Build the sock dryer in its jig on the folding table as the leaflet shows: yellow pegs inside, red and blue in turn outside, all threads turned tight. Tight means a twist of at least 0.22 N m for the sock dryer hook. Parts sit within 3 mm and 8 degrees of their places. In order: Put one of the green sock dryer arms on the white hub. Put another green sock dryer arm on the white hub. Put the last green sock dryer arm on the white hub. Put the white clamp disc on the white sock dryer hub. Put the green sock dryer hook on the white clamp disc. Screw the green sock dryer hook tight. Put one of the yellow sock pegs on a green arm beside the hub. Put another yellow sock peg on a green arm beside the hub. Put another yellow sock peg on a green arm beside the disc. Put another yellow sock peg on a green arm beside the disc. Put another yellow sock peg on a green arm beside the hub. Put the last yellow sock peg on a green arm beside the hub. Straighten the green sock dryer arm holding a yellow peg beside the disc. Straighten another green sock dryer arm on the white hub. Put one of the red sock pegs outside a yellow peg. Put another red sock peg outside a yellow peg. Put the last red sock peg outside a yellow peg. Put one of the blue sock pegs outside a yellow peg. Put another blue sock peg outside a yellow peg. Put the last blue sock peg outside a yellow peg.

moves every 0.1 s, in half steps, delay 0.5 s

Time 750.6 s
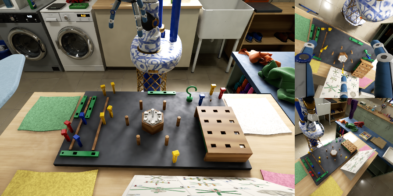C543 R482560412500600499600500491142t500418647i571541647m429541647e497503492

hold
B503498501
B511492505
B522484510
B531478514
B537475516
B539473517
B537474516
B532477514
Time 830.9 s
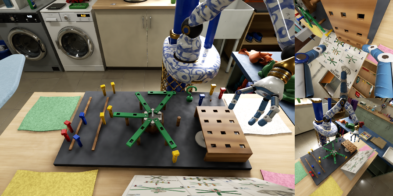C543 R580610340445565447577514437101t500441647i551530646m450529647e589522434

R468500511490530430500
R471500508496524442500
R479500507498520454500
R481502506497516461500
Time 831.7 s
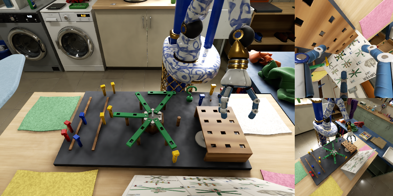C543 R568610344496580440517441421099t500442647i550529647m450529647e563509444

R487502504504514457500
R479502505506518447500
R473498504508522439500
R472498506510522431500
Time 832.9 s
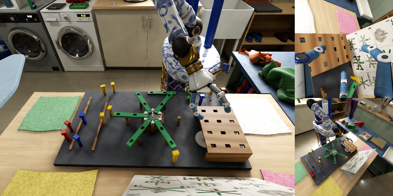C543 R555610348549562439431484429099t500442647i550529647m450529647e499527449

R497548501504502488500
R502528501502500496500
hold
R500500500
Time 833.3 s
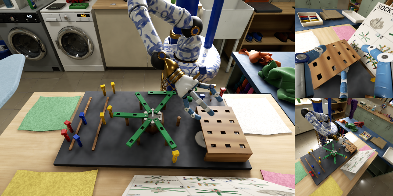C543 R549613349569543442428532438099t500442647i550529647m450529647e482547452

hold
hold
hold
R509504496
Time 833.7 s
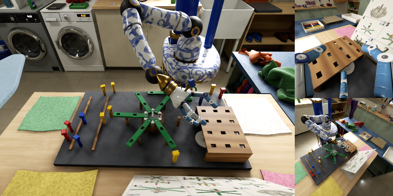C543 R548623350573536442432545442099t500442647i550529647m450529647e477559451

R518508491
R527512487
R532514485
R538516483
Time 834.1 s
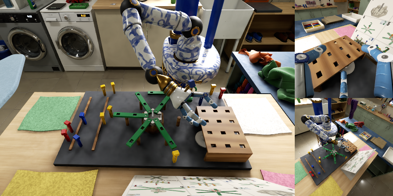C543 R548623350573536443432545442099t500442647i550529647m450529647e477559451

R536518482501500498500
R526518488
R515518496
R508518502
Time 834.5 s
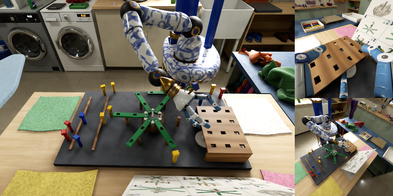C543 R552625347574536443432545442099t500442647i550529647m450529647e477561448

R504516502
R496508494
R489502486
R487500478
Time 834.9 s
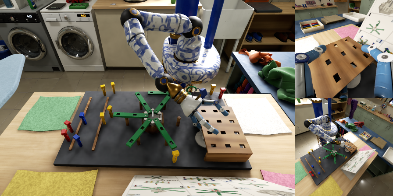C543 R558629344574536443433546442099t500442647i550529647m450529647e477567442

R486500475
R484500474
R484500474
R486500475
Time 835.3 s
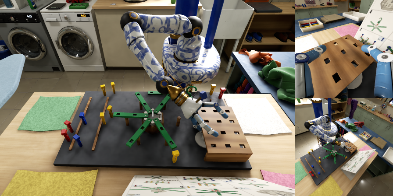C543 R558632344574536443433546442099t500442647i550529647m450528647e477570441

R487500480
hold
hold
R500498500
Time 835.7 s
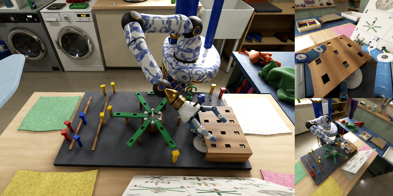C543 R556632339574536443433546442099t500442647i550529647m450528647e479569438

hold
R500498500
R498488504
R496474509
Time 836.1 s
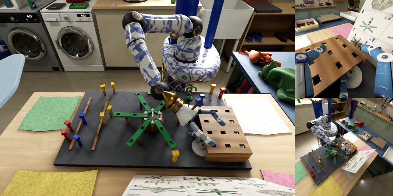C543 R553632335574536443433546442099t500442647i550529647m450528647e480568435

R481472520
R468476529499498502500
R468484524495490511500
R478490513488480523500
R489494504484470532500
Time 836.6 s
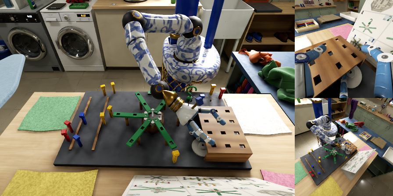C543 R553630336574536443433546442099t500442647i550529647m450528647e480567436

R496496498482462536500
R500498496482458536500
R501498494481458533500
R500498496480456530500
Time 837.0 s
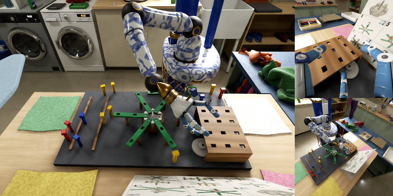C543 R548626340574537444433543439099t500442647i550529647m450528647e480561441

R500498496481454529500
R501498494481452524500
R501498494482452522500
R503498495482450518500
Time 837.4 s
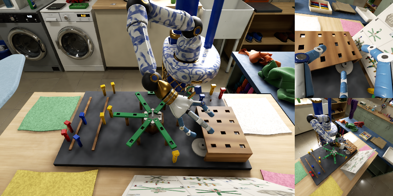C543 R547625341576551460446515417099t500442647i550529647m450528647e486552436

R503500495481448515500
R501504494482448513500
R500508496482448509500
R503518495484448505500
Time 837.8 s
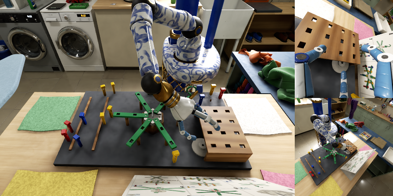C543 R547625340576561477476493403099t500442647i550529647m450528647e492551428

R503532495485450504500
R502540496490466502500
R501540498496482500500
R502526501
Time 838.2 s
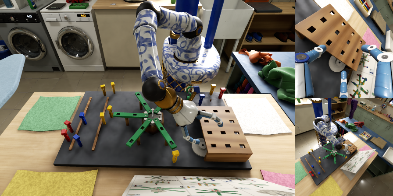C543 R547625340573568497515479403099t500442647i550529647m450528647e497555419

hold
hold
hold
R513500502
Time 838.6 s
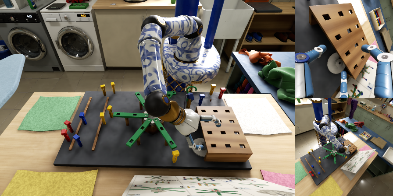C543 R547632340571569512543471414099t500442647i550529647m450528647e502564410

R525500504
R531504504
R528508503
R518514500
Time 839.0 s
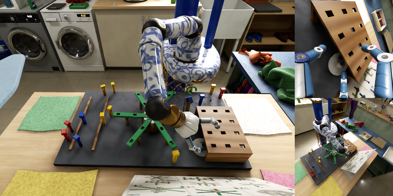C543 R547635340571569513544471415099t500442647i550529647m450528647e502567409

R506516501498500499500e495514497
R496512509
R488504519
R485500526
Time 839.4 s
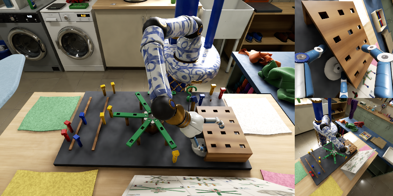C543 R552635340571570513544471415099t500442647i550529647m450528647e503566409

R483498530
R481498533
R481500533
R482500531
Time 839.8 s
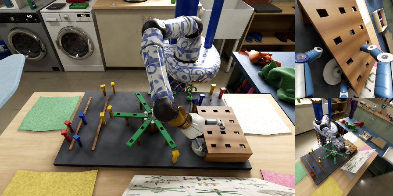C543 R553638341571569513544470415099t500442647i550529647m450529647e502567409

R484500532
R486500529
R486498524
R493498514
